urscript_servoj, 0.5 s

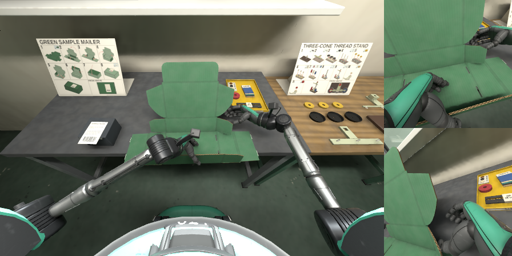R joints 15 28 -6 86 89 -53 4, 535 -171 841, -3 89 -46, 100 3 0, 53, tips 14 13 124, 21 81 125, 4 81 125, -12 81 121, -27 84 109. L joints 21 34 -52 126 18 -71 83, 363 -19 815, -14 -53 -83, -97 -10 23, 85, tips 15 1 124, 21 -96 127, 4 -101 125, -10 -90 120, -28 -97 106. Torso joints 260. Base. Head 0 47. Camera 123 0 1305, 60 0 -80, 0 -100 0
servoj([0.2550, 0.4961, -0.0963, 1.5089, 1.5555, -0.9262, 0.0684]) # right
rq_move(114) # right
set_thumb([0.014, 0.013, 0.124]) # right
set_index([0.021, 0.081, 0.125]) # right
set_middle([0.004, 0.081, 0.125]) # right
set_ring([-0.012, 0.081, 0.121]) # right
set_little([-0.027, 0.084, 0.109]) # right
servoj([0.3651, 0.6006, -0.9133, 2.1965, 0.3205, -1.2336, 1.4411]) # left
rq_move(29) # left
set_thumb([0.015, 0.001, 0.124]) # left
set_index([0.021, -0.096, 0.127]) # left
set_middle([0.004, -0.101, 0.125]) # left
set_ring([-0.010, -0.090, 0.120]) # left
set_little([-0.028, -0.097, 0.106]) # left
set_torso([0.260])
set_base([0.000, 0.000, 0.0000])
set_head([0.0000, 0.8189])

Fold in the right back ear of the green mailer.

servoj([0.1896, 0.4850, -0.1254, 1.6002, 1.4939, -0.8854, 0.4176]) # right
rq_move(109) # right
set_thumb([0.016, 0.011, 0.125]) # right
set_middle([0.004, 0.082, 0.125]) # right
set_little([-0.028, 0.084, 0.109]) # right
servoj([0.3621, 0.5975, -0.9129, 2.1711, 0.3509, -1.2182, 1.4335]) # left
rq_move(30) # left
set_index([0.021, -0.100, 0.125]) # left
set_ring([-0.013, -0.096, 0.122]) # left
set_little([-0.028, -0.096, 0.106]) # left
set_base([0.000, 0.000, 0.0004])
set_head([-0.0004, 0.8176])
